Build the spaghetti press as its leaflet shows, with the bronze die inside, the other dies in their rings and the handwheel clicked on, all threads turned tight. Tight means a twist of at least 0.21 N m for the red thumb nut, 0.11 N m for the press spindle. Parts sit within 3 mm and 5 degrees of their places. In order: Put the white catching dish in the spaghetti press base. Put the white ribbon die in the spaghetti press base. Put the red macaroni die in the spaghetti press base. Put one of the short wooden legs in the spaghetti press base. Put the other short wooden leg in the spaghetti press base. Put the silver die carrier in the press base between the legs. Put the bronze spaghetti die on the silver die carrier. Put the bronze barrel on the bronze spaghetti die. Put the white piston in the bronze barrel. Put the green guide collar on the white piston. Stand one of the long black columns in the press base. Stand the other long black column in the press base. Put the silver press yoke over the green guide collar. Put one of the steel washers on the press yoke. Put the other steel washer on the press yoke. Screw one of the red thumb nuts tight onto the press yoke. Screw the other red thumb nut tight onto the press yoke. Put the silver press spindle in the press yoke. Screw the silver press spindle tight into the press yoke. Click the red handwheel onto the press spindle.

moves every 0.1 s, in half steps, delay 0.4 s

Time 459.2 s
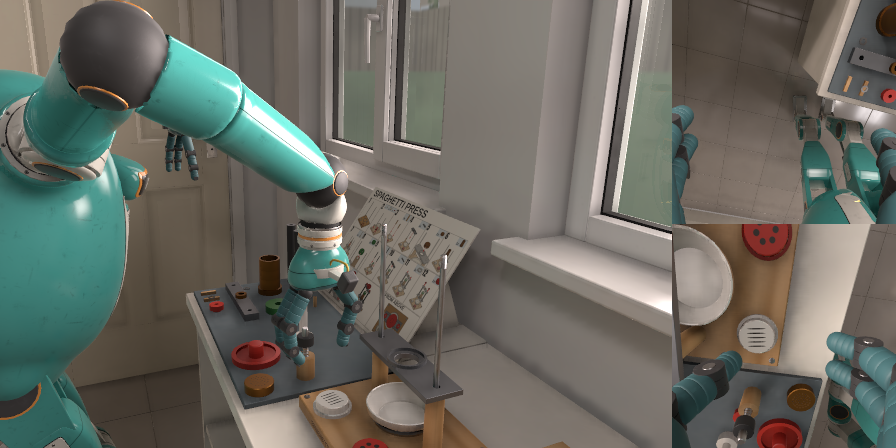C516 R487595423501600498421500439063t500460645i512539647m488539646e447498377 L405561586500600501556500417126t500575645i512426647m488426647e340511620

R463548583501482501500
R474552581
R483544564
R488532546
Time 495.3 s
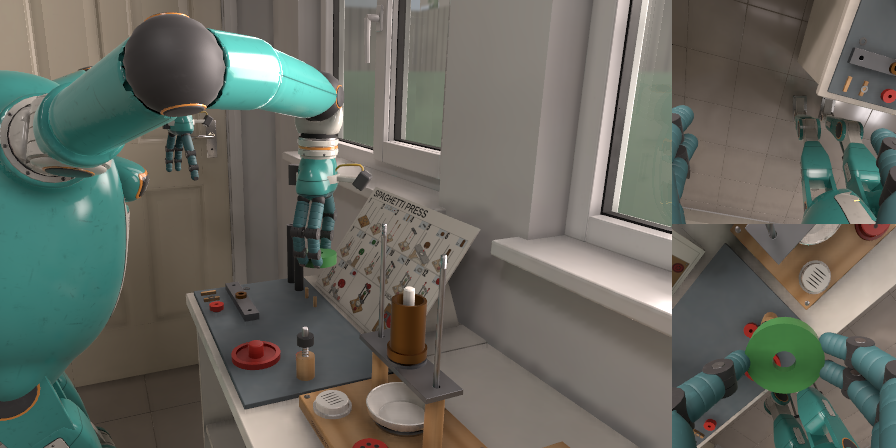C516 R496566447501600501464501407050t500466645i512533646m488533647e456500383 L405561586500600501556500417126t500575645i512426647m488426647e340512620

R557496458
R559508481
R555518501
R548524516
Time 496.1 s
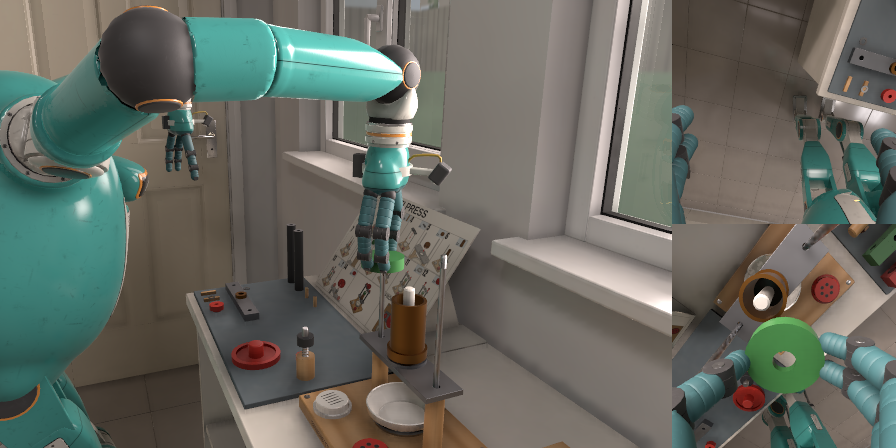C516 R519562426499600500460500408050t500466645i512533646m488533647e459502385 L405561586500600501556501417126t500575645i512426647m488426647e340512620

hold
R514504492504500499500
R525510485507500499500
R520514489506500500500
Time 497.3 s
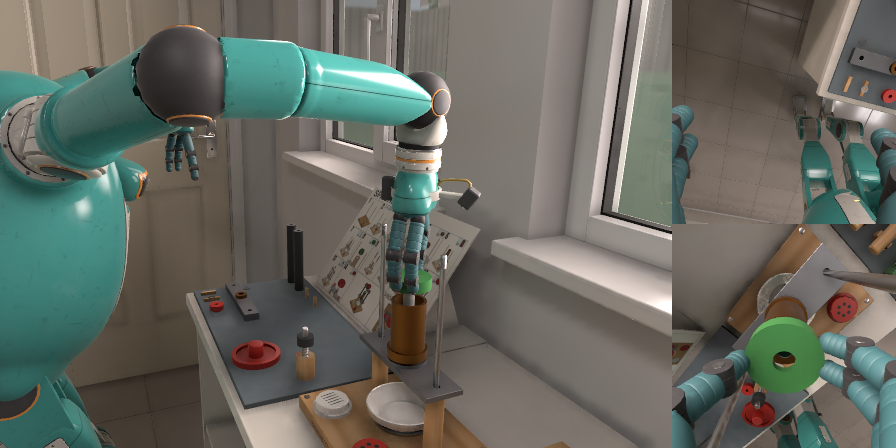C516 R527569426500600504460503408050t500466645i512533646m488533647e463504388 L405561586500600501556501417126t500575645i512426647m488426647e340512620

R499528501
R499518501
R499506501
hold
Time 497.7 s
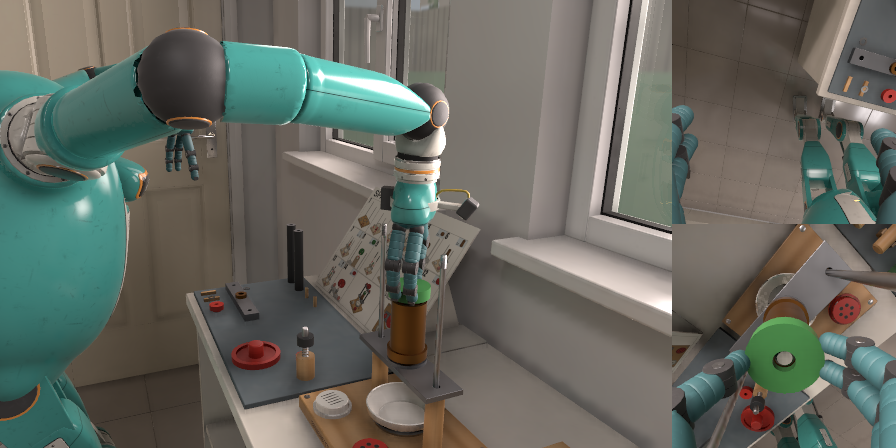C516 R527573426500600503460503408050t500466645i512533646m488533647e463505388 L405561586500600501556501417126t500575645i512426647m488426647e340512620

hold
R500502500501500501500t500510498i500492499m500492499
R500500500t500503500i500497500m500497500
Rt500499500i500501500m500501500
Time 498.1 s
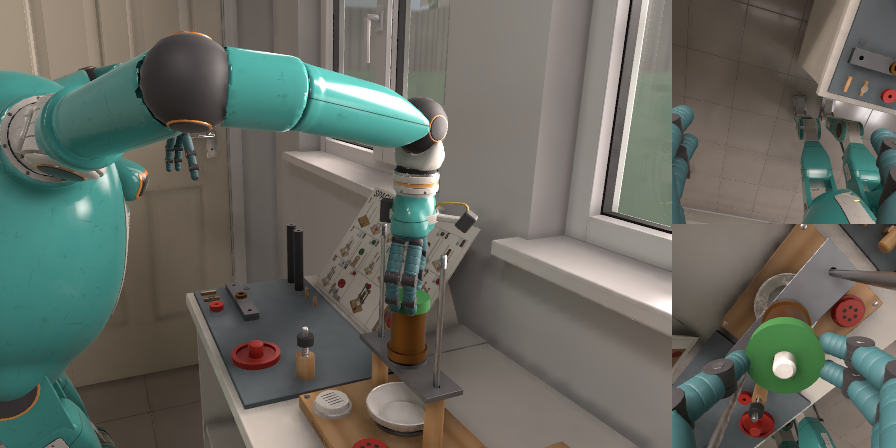C516 R526576426501600503460503408050t500466645i512533646m488533646e463505388 L405561586500600501556501417126t500575645i512426647m488426647e340512620

R499496501t500498500i500502500m500502500
R499478501t500497500i500503500m500503500
R498458504t500497500i500503500m500503500
R495440518
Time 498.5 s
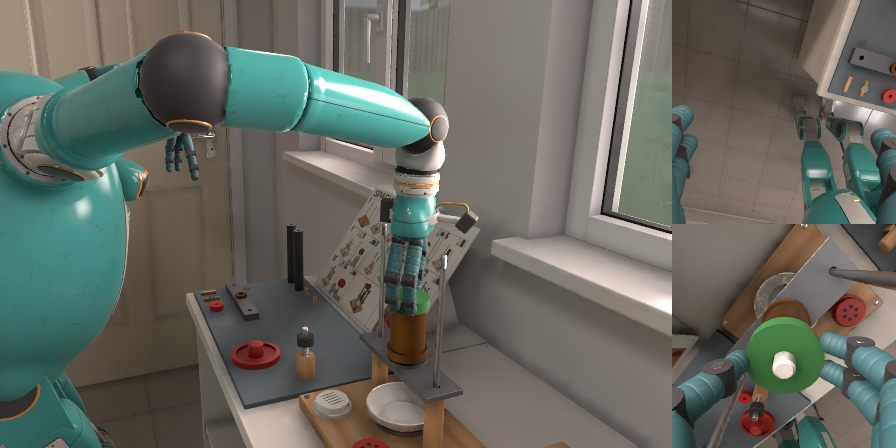C516 R526576426500600504460504408051t500466646i512534647m488533647e463505388 L405561586500600501556501417126t500575645i512426647m488426647e340512620

R490428534499500499500
R484424553t500499500m500501500
R478428567
R476438571497500500500
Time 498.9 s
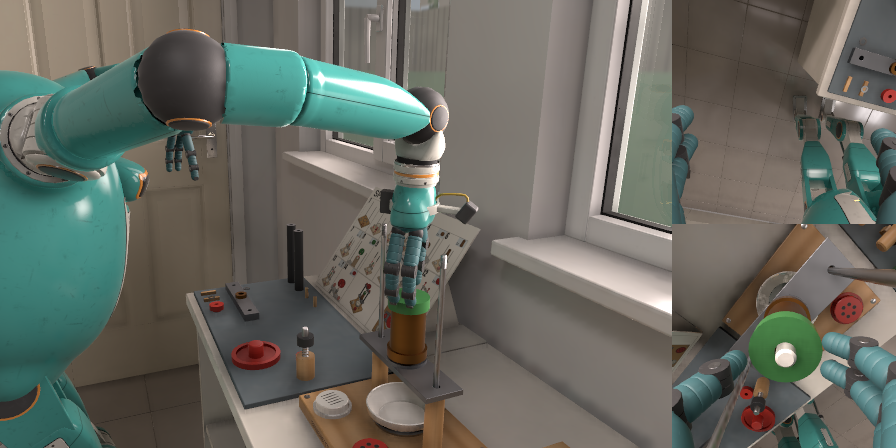C516 R526570427500600504460504409057t500462646i512537647m488536647e463504388 L405561586500600501556501417126t500575645i512426647m488426647e340512620

R476450571
R474466575
R473480580499500501500
R474494581
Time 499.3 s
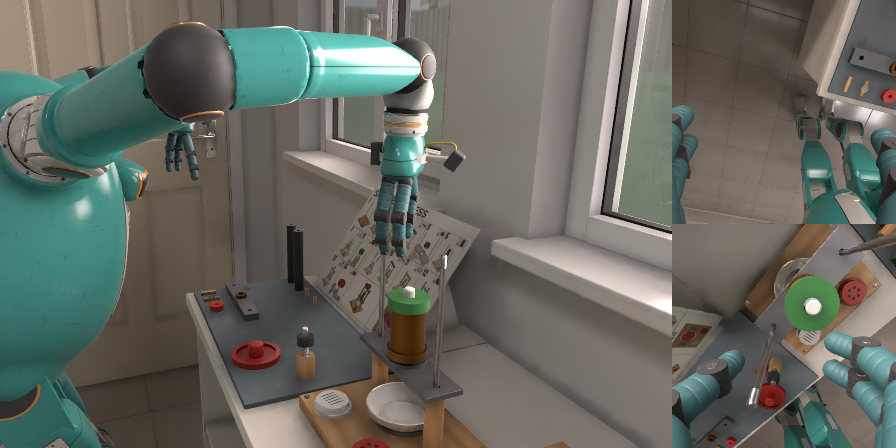C516 R522555439501600504460504408059t500461646i512538647m488537647e466503391 L405561586500600501556501417126t500575645i512426647m488426647e340512620

R474508584499500501500e531504545
R473524588e532508549
R471534592497500500500e533510556
R470538594
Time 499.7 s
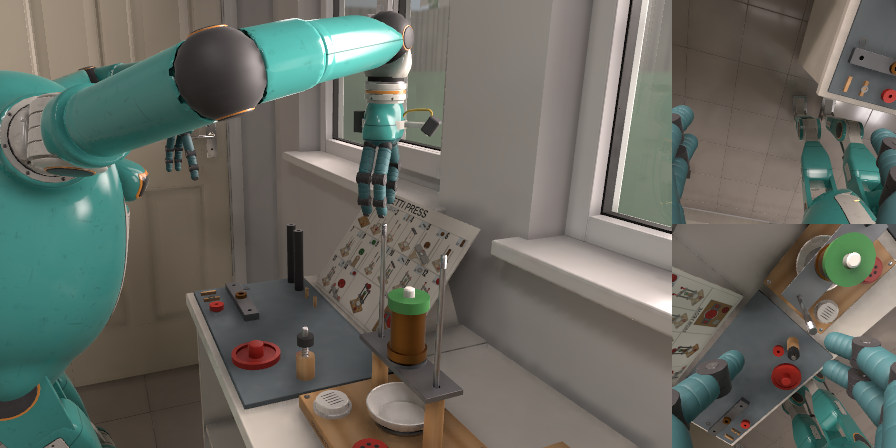C516 R517548456500600502460502408059t500461646i512538647m488537647e472504399 L405561586500600501556501417126t500575645i512426647m488426647e340512620

R470534594
R468540595499500501500
R468540595
R467538596
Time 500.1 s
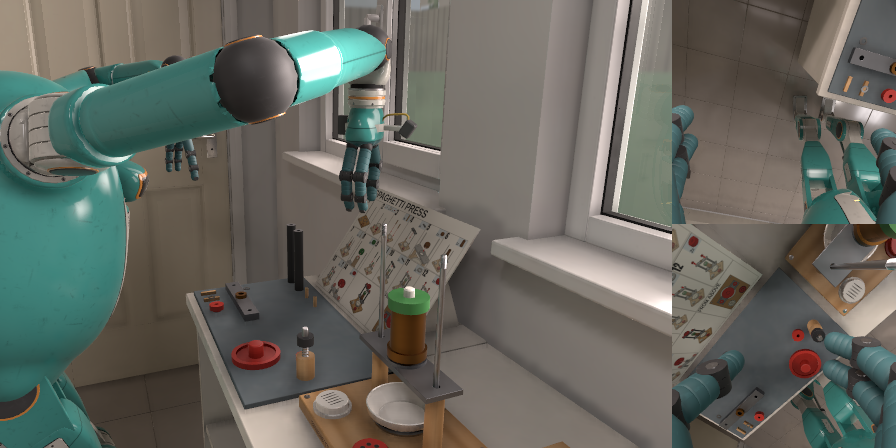C516 R511554475500600500460500408059t500461646i512538647m488537647e479506412 L405561586500600501556501417126t500575645i512426647m488426647e340512620

R468538595499500501500
R468538595497500500500
R468536595
R468534595
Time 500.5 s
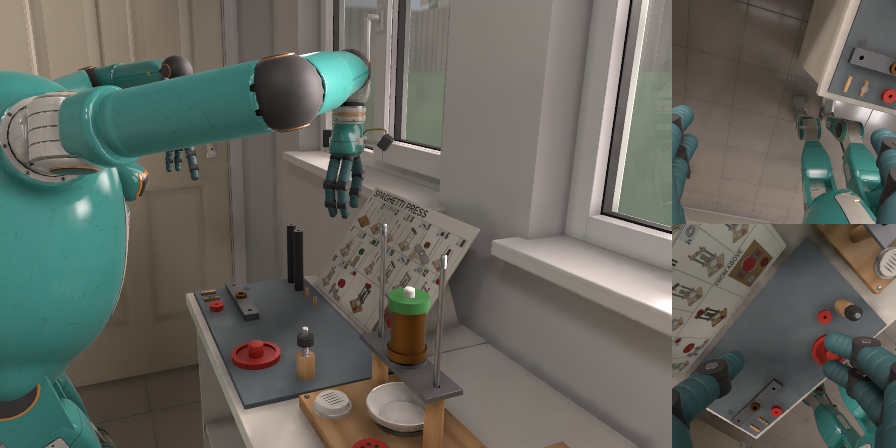C516 R505562496499600499460499409059t500461646i512538647m488537647e485510428 L405561586500600501556501417126t500575645i512426647m488426647e340512620

R467534596500500500500
R465534598499500501500
R465534595
R464532596499500499500
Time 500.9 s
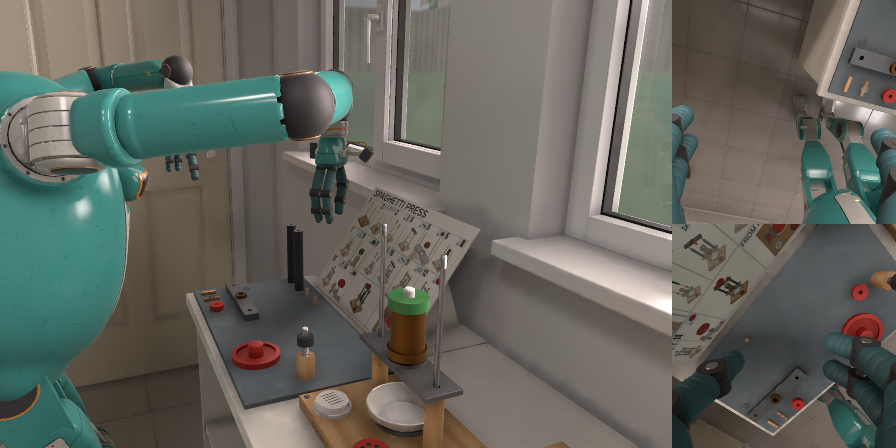C516 R498570517499600497460497409059t500461646i512538647m488537647e487515448 L405561586500600501556501417126t500575645i512426647m488426647e340512620

R465530598
R465528595500500500500
R467526588
R473518571
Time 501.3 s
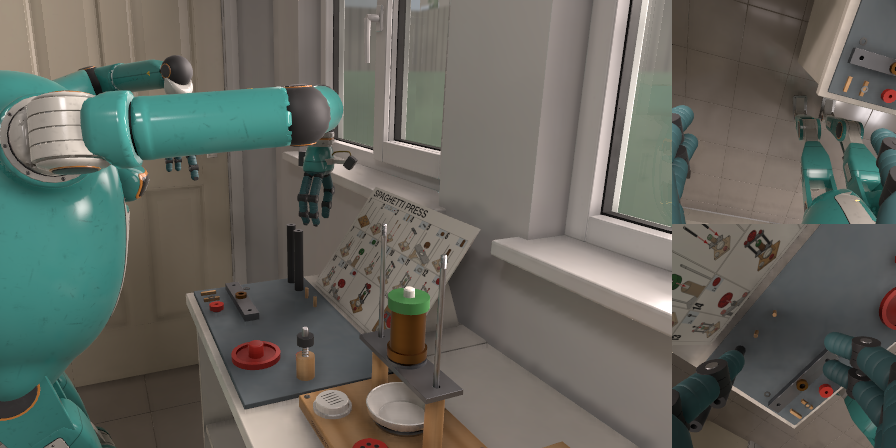C516 R490578540498600495459495409059t500461646i512538647m488537647e483520469 L405561586500600501556501417126t500575645i512426647m488426647e340512620

R483512549
R492508524
hold
R500500500
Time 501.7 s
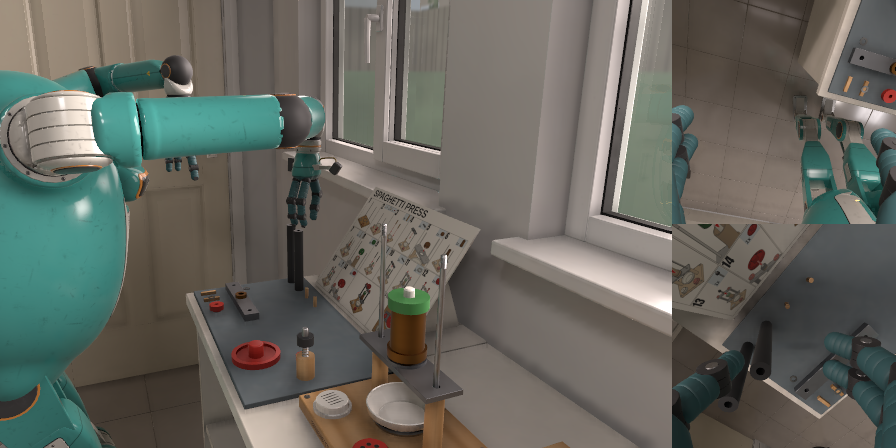C516 R484583557497600495459494409059t500461646i512538647m488537647e474523489 L405561586500600501556501417126t500575645i512426647m488426647e340512620

hold
R499504501t500504500i500496500m500496500
R493520501t500512500i500488500m500488500
R489540502500502500500t500504500i500497500m500497500
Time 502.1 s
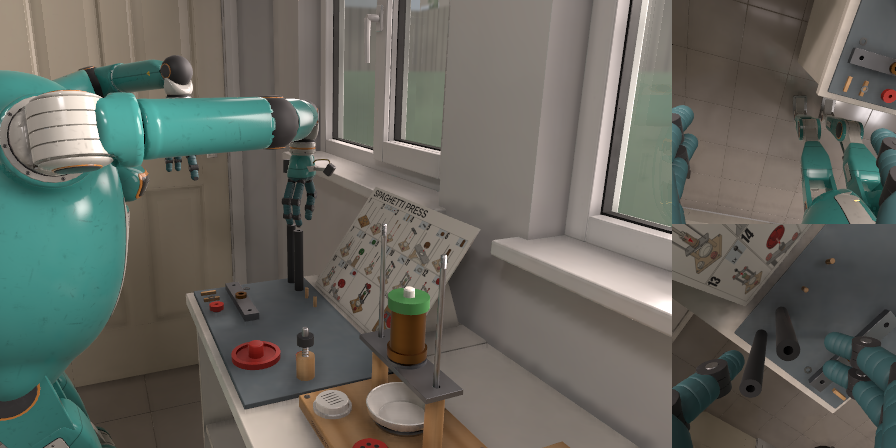C516 R482585562498600495459495409059t500461646i512538647m488537647e472524492 L405561586500600501556501417126t500575645i512426647m488426647e340512620

R492556500t500513497i500490498m500490498
R496560498t500505500i500495500m500495500
R497554497t500510498i500492499m500492499
R499544499t500499501i500499501m500499501
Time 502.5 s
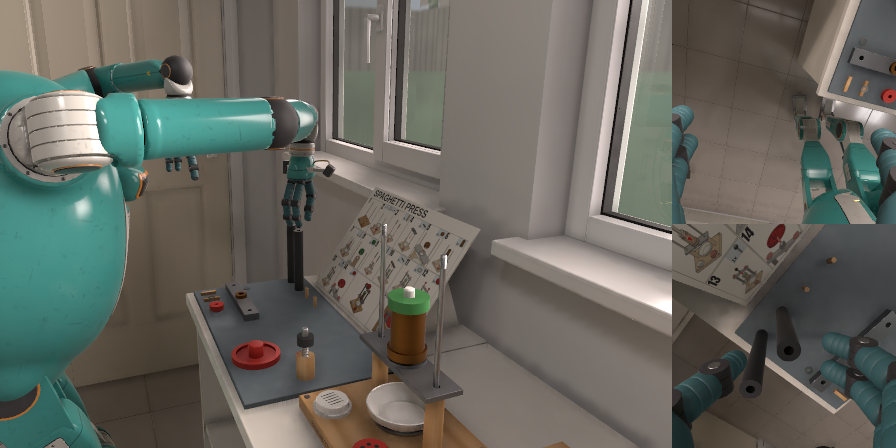C516 R482587562498600495459495409046t500468646i512532647m488531647e471526492 L405561586500600501556501417126t500575645i512426647m488426647e340512620

R499526499
hold
hold
hold
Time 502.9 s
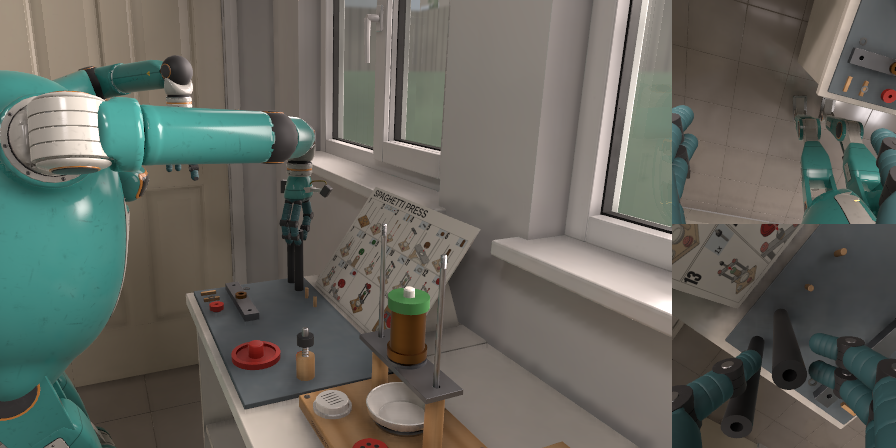C516 R481599562498600495459495409031t500477644i512525646m488524646e471532492 L405561586500600501556501417126t500575645i512426647m488426647e340512620

Rt500508500i500490500m500491500
Rt500509500i500489500m500488500
Ri500488500m500488500
Ri500492500m500492500
hold
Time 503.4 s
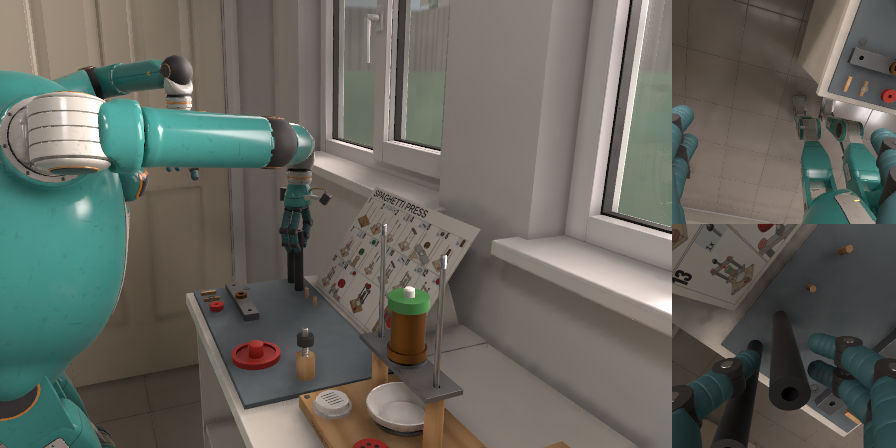C516 R480601561498600495459495409032t500475645i512524647m488524647e471533492 L405561586500600501556501417126t500575645i512426647m488426647e340512620

Rt500502500i500494499
Rt500504500i500492498m500497499
Rt500505500i500490497m500496499
Rt500507499i500490496m500496498
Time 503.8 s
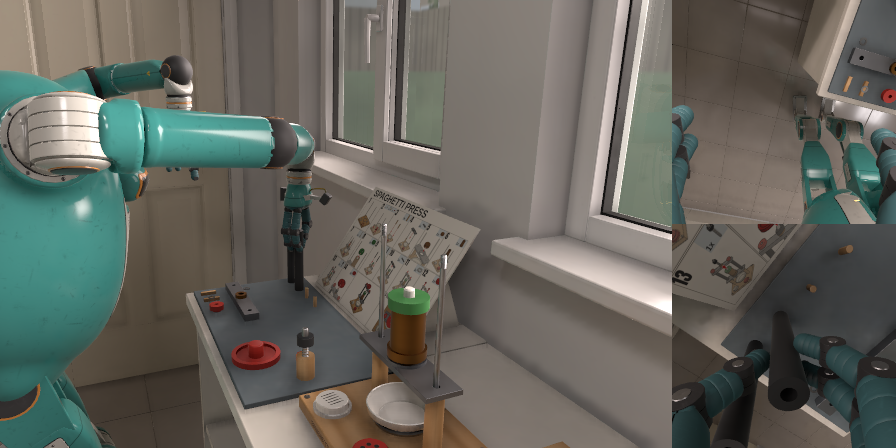C516 R480601561498600495459495409015t500481646i512514647m488513647e471533492 L405561586500600501556501417126t500575645i512426647m488426647e340512620

Rt500508497i500489495
Rt500509496m500497498
hold
R500498500
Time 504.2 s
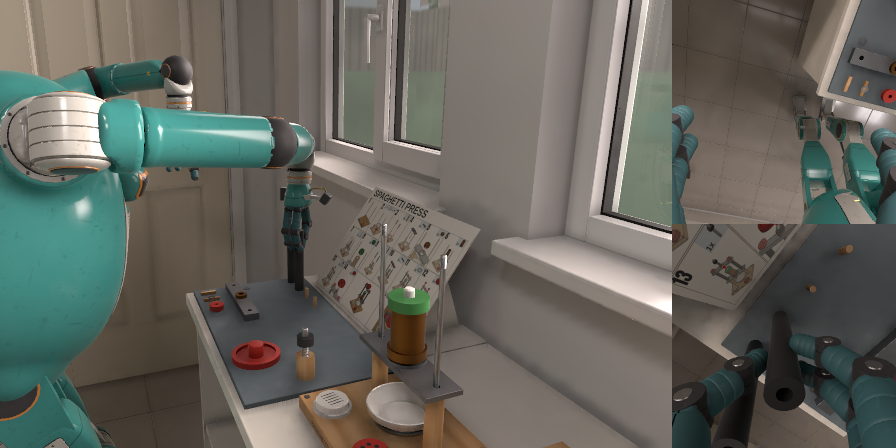C516 R481601561498600495459495409013t500481647i512512647m488511647e471533492 L405561586500600501556501417126t500575645i512426647m488426647e340512620

R500478500
R501454499
R503442489
R508440473
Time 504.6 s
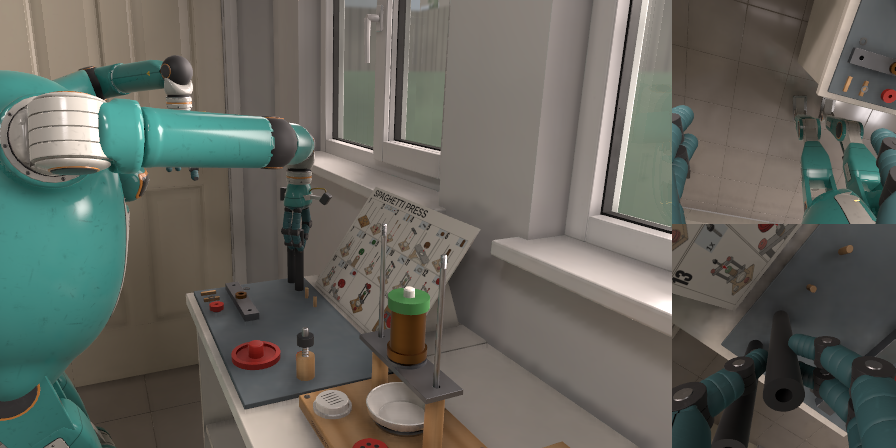C516 R481601561498600495459495409013t500481646i512512647m488511646e471533492 L405561586500600501556501417126t500575645i512426647m488426647e340512620

R517438451
R524436432
R530440418
R532442413
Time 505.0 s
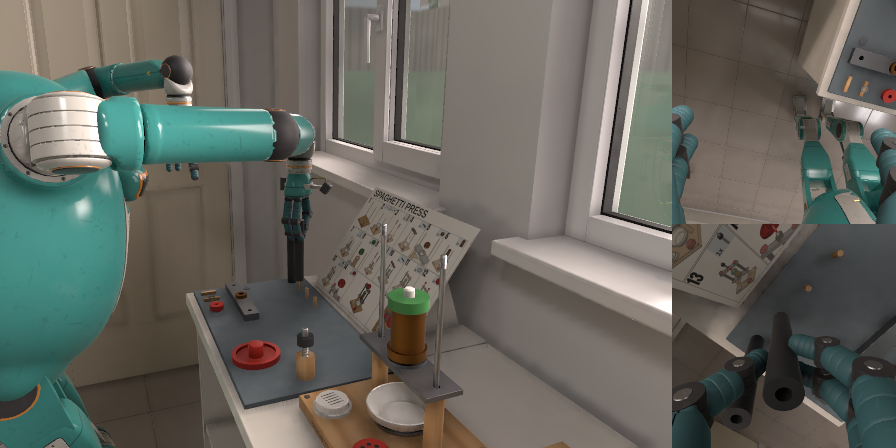C516 R481590559498600495459495409013t500481646i512512647m488511646e474526488 L405561586500600501556500417126t500575645i512426647m488426647e340512620

R530444409
R530446409e525462412
R532448408
R532448408
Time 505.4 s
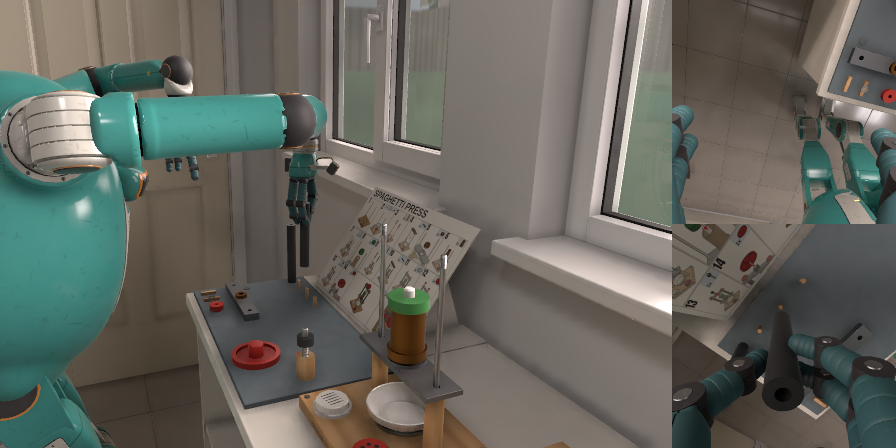C516 R486578545498600496459496409013t500481646i512511647m488511646e483519471 L405561586500600501556500417126t500575645i512426647m488426647e340512620

R532446408
R532448408497498500500
R532448411
R530446409
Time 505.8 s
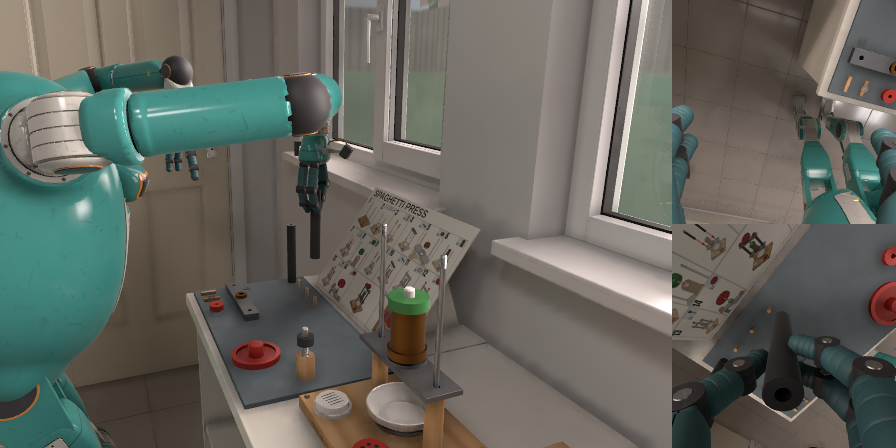C516 R493565523498600496459496409013t500481646i512511647m488511646e487512452 L405561586500600501556500417126t500575645i512426647m488426647e340512620

R530446409
R530446409
R532446411
R532446411
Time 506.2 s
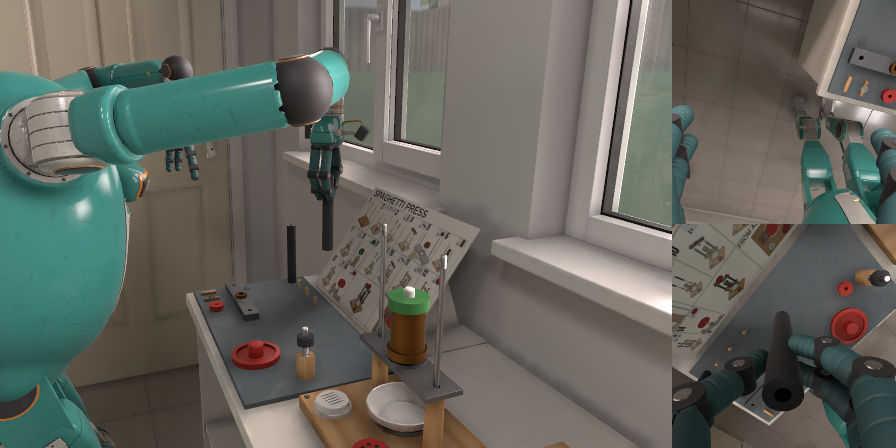C516 R499555505498600496460495409013t500481646i512511647m488511646e486507434 L405561586500600501556500417126t500575645i512426647m488426647e340512620

R532446411
R533446409
R533446409e473478454
R532448411
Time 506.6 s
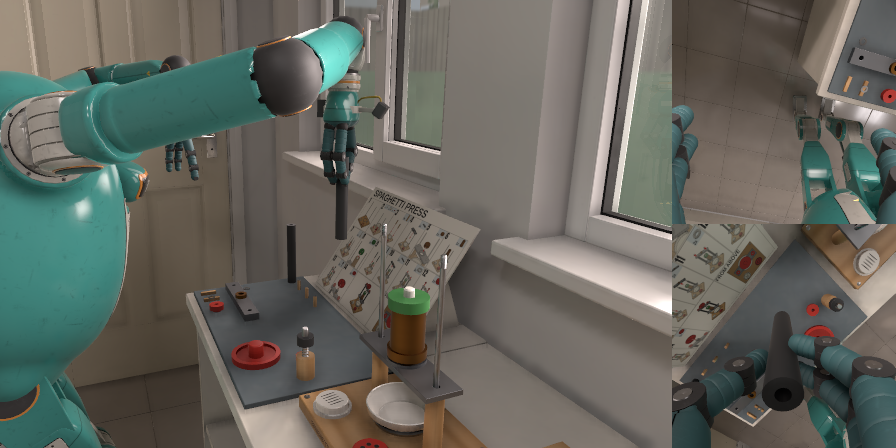C516 R506542483498600496460495409013t500481646i512511647m488511646e481502419 L405561586500600501556500417126t500575645i512426647m488426647e340512620

R529452416
R526462425497500500500
R519468444e485486481
R513478464e488482487
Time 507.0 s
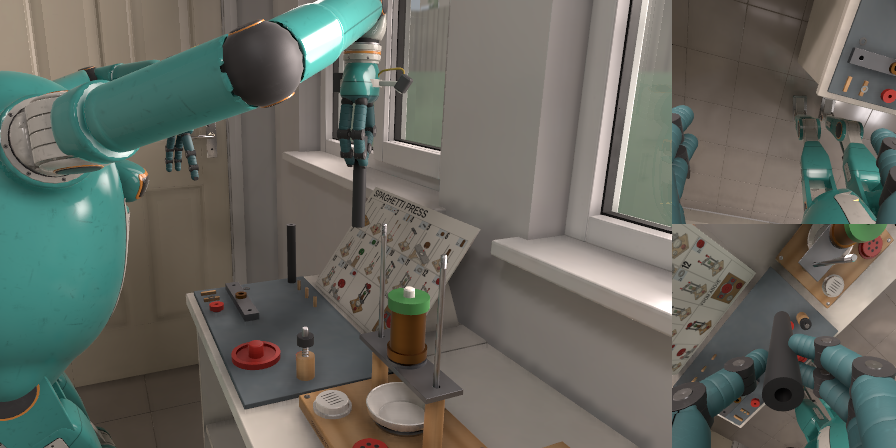C516 R512532466498600496460496409013t500481646i512511647m488511646e475498408 L405561586500600501556501417126t500575645i512426647m488426647e340511620

R508486476e490488490
R505490482e493492493
R503494489e496494496
Re499498501
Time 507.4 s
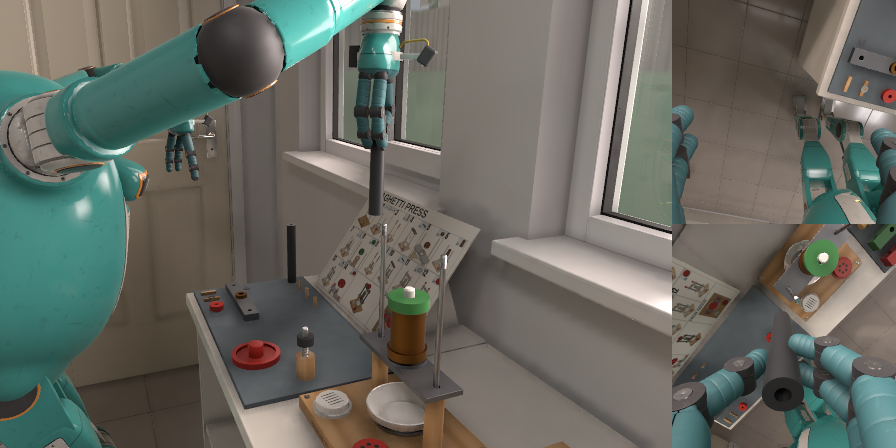C516 R516524451498600496460495409012t500481646i512511647m488511646e472496404 L405561586500600501556501417126t500575645i512426647m488426647e340512620

hold
hold
R503504489504500499500
R505510479509500497500
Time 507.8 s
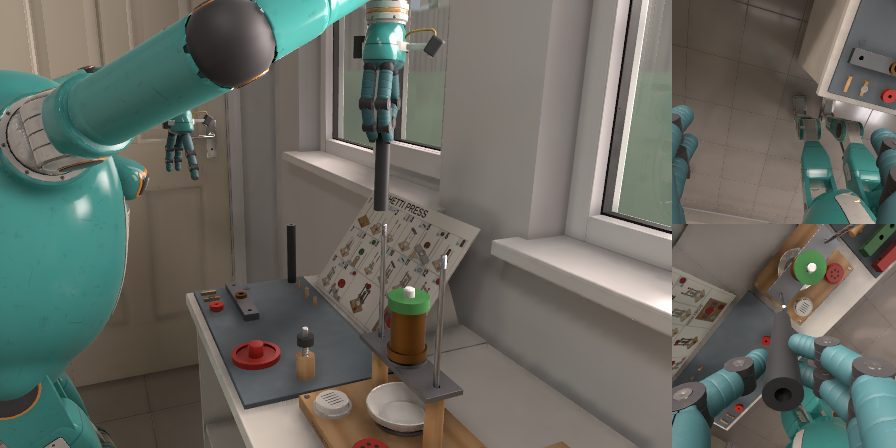C516 R517523448498600495460495409013t500481646i512511647m488511646e471495403 L405561586500600501556501417126t500575645i512426647m488426647e340511620

R504514480
R502516493
R500516500
R501514501
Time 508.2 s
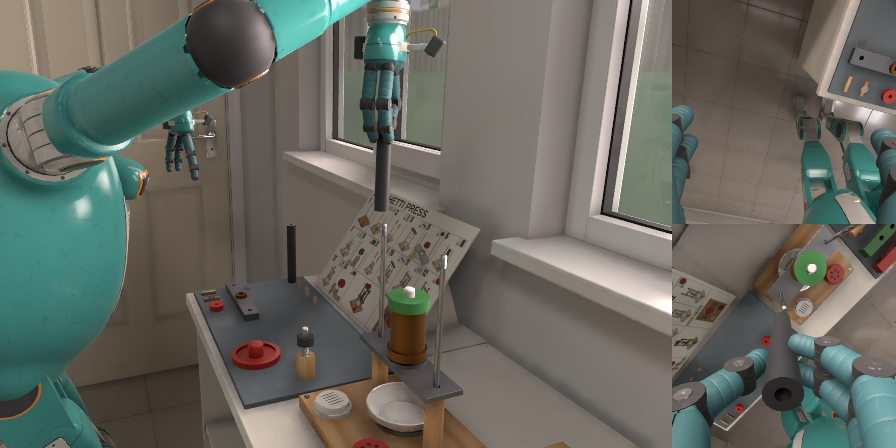C516 R517523447499600497460497409013t500481646i512511647m488511646e470495400 L405561586500600501556500417126t500575645i512426647m488426647e340511620

R500512500
R499512499
hold
hold
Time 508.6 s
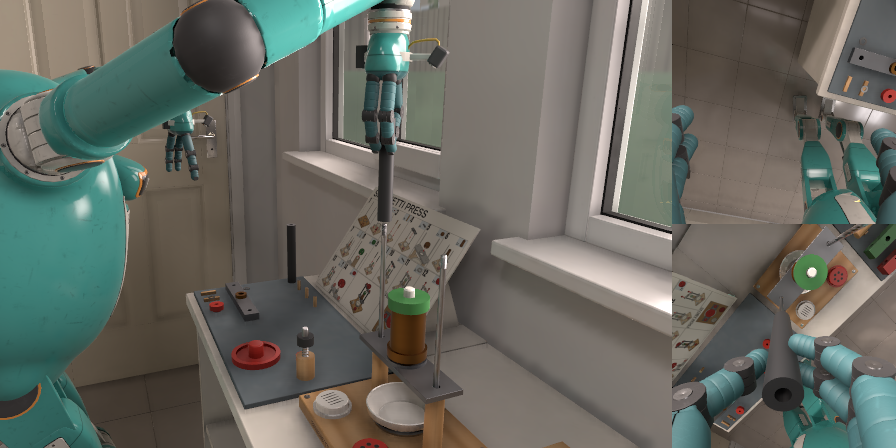C516 R518527445500600499460499408012t500481646i512511647m488511646e469496398 L405561586500600501556501417126t500575645i512426647m488426647e340511620

hold
R499504496
R497510494
R497514494
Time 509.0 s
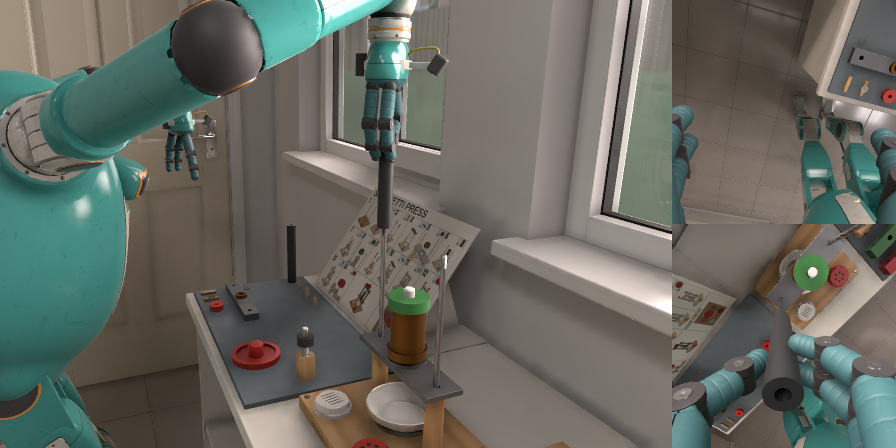C516 R518529445499600499460499408012t500481646i512511647m488511646e469497398 L405561586500600501556501417126t500575645i512426647m488426647e340511620

R499512496
R500512497
R500510500
R501508501
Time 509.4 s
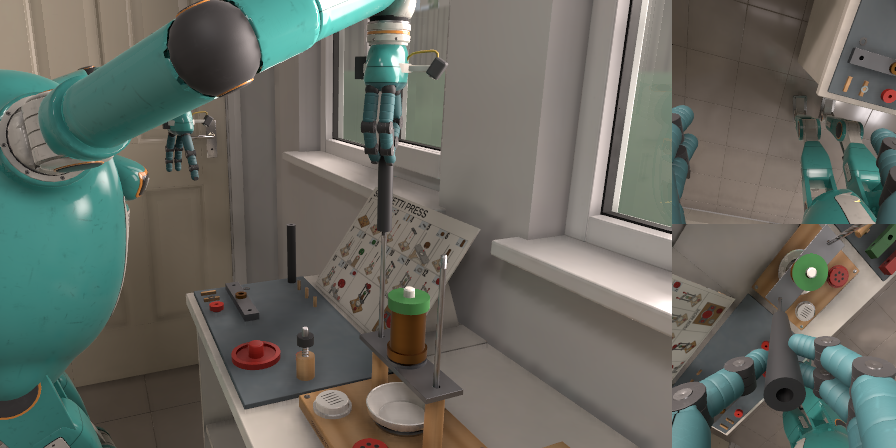C516 R517530444500600499460499408012t500482646i512511647m488511646e468497397 L405561586500600501556501417126t500575645i512426647m488426647e340511620

R501506504
hold
hold
R500500500
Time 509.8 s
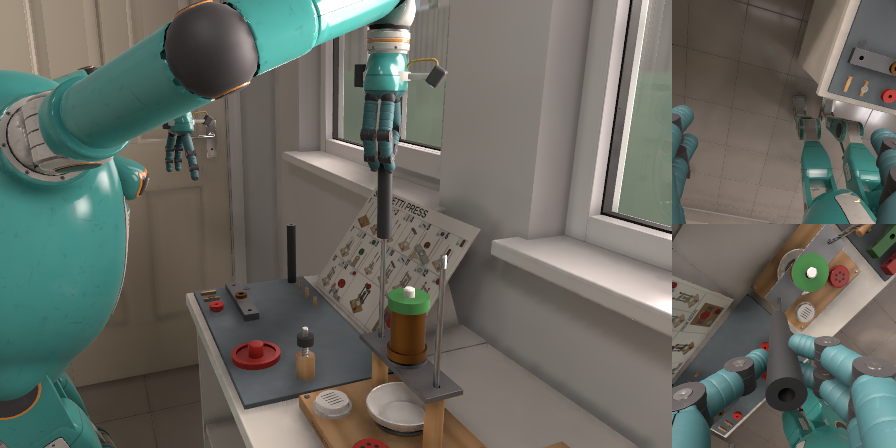C516 R518533444500600499460499408012t500482646i512512647m488511646e467498396 L405561586500600501556501417126t500575645i512426647m488426647e340511620

hold
R500504500
R500520500
R501542499
R501560499
R500568500501500501500
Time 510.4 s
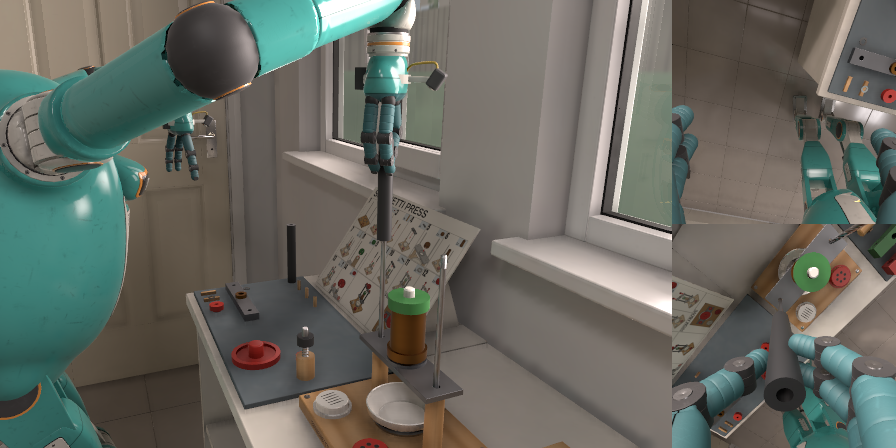C516 R518533444500600499460499408012t500482646i512512647m488511646e468498396 L405561586500600501556501417126t500575645i512426647m488426647e340511620

R500570500
R501572501
R501572501
R500572500
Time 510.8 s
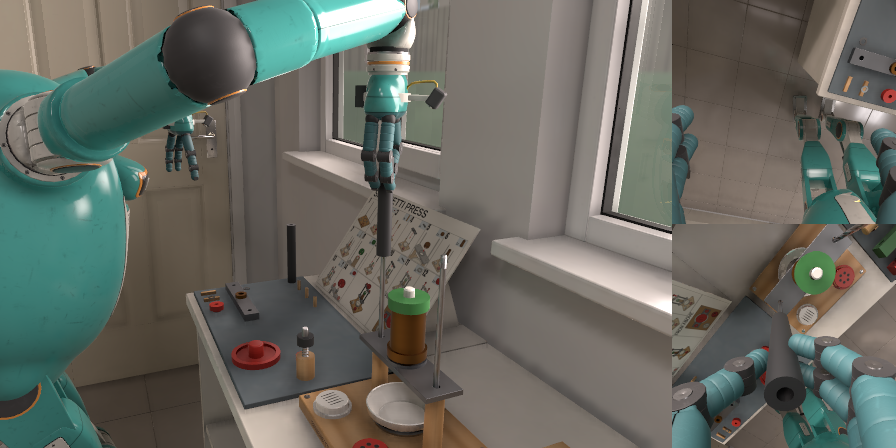C516 R518545444499600499460499409012t500482646i512512647m488511646e467500394 L405561586500600501556501417126t500575645i512426647m488426647e340511620

R501570499e500506497 Le501500501
R501568501e503506500
R501558501e506510503
R501542499503498500500e503506500
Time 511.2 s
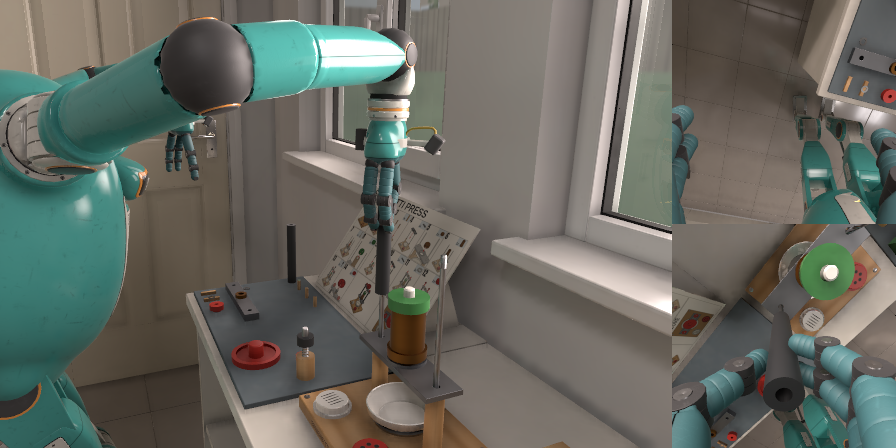C516 R518558444499600499460498409012t500482646i512511647m488511646e467503393 L405561586500600501556501417126t500575645i512426647m488426647e340511620

R500526500
hold
hold
Rt500502499i500500501m500502501
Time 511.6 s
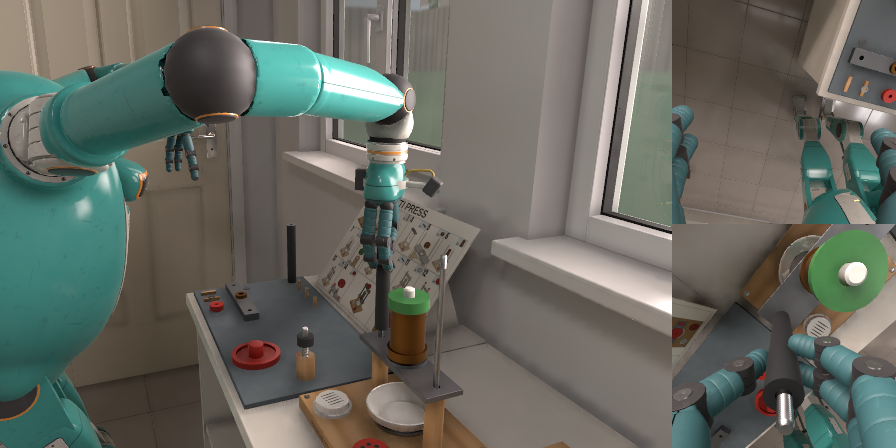C516 R519572444500600499460498408012t500482646i512511647m488511646e468504393 L405561586500600501556501417126t500575645i512426647m488426647e340511620

Ri500500501
Rt500501500i500499500m500500501
R501502499t500499500i500499499m500499499
R501500499t500498500i500501499m500501499
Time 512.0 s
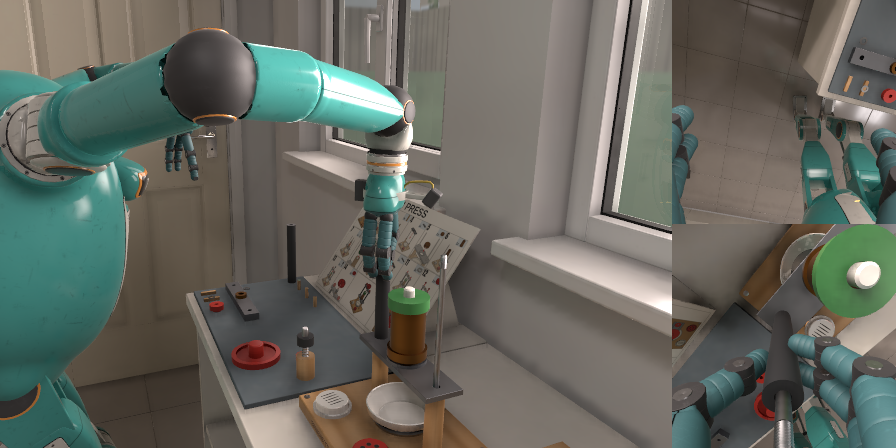C516 R519573444500600499460499408014t500481646i512513648m488512646e468504393 L405561586500600501556501417126t500575645i512426647m488426647e340511620

R500494500t500497500i500502499m500503499
R500474500t500496500i500504500m500504500
R500452500t500492500i500511500m500512501
R501428499t500496500
R501414499499502499500
